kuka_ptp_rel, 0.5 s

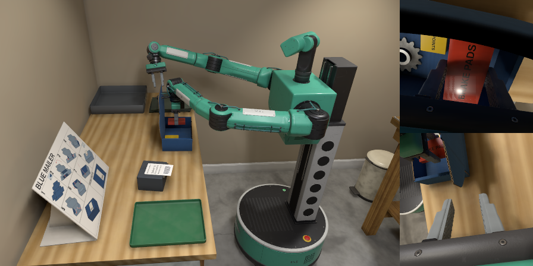R joints 97 29 -74 37 110 -107 -70, 762 -302 236, -12 51 -85, 99 -1 -15, 35. L joints 90 -7 -85 55 87 -94 60, 665 -134 93, 0 0 -100, -2 -100 0, 51. Torso joints 513. Base. Camera 663 1304 880, -8 -85 -52, -100 8 2

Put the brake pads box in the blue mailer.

R: PTP_REL {A1 0.33, A2 -0.20, A3 -0.01, A4 -0.45, A5 0.00, A6 -0.31, A7 -0.07}
L: PTP_REL {A1 -4.19, A2 -1.30, A3 -3.19, A4 -2.02, A5 -1.88, A6 4.82, A7 -0.99}
L: GRIP(48.9)
SET_torso({t1 -3.6})
